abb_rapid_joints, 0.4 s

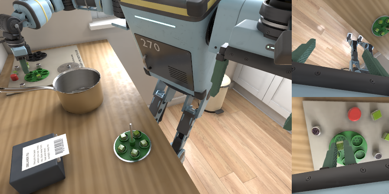R joints 111 81 -97 96 -94 77 -155, 458 -530 63, 10 -2 -99, -16 -99 0, 16. L joints 23 122 19 121 127 -88 36, 343 369 303, 0 0 -100, 0 -100 0, 110. Torso joints 442. Base. Camera 626 392 506, -57 -52 -64, -67 74 -1
T_ROB_R: MoveAbsJ [111.3,80.8,-96.6,95.9,-93.8,76.9,-155.5], vmax, fine, tool0;
T_ROB_R: g_MoveTo 16.1;
T_ROB_L: MoveAbsJ [23.1,121.7,19.1,121.1,126.8,-88.4,36.0], vmax, fine, tool0;
T_ROB_L: g_MoveTo 110.0;
Set_torso [441.7];
Set_base [0.0,0.0,0.0];

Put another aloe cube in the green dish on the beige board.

T_ROB_R: MoveAbsJ [109.3,80.4,-97.3,95.3,-94.3,74.3,-155.4], vmax, fine, tool0;
T_ROB_R: g_MoveTo 15.1;
Set_base [-0.2,0.1,0.0];
